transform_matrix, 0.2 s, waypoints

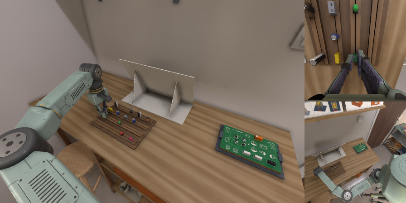R 770 271 38, 1 0 -100, -86 51 -1, 11. Base. Camera 242 1 539, 78 1 -62, 1 -100 0
matrix: -0.512 -0.859 0.006 0.770 -0.859 0.512 -0.003 0.271 0.000 -0.007 -1.000 0.038; gripper: 0.011
base: 0.000 0.000 0.000

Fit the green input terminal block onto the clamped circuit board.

matrix: -0.527 -0.850 0.007 0.765 -0.850 0.527 -0.003 0.262 -0.001 -0.007 -1.000 0.061; gripper: 0.000
